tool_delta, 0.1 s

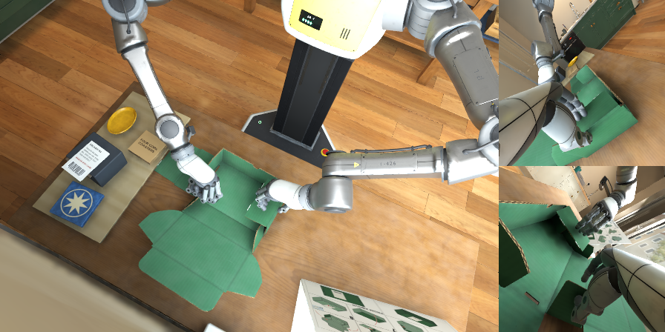R -55 924 365, -5 90 -44, 85 -19 -49, 17, tips 16 26 122, 18 72 123, 6 47 79, -11 43 70. L 148 899 346, -14 99 -9, 86 7 -50, 31, tips 14 -26 134, 24 -73 135, 6 -73 135, -11 -69 131. Base. Camera 989, 8 88 46, 100 -9 0

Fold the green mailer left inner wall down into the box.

R497518519501513502496t500503500i500498500m501500497r500501497 L500500504500500500485t501494499i500501500m500500500r500500500 B500500500
